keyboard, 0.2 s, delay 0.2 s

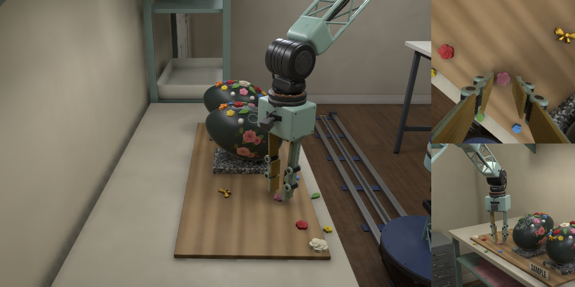R 168 537 864, 0 100 0, -58 0 81, 39. Base. Camera 1446, 0 43 90, 100 1 0

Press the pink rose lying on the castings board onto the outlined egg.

> f1
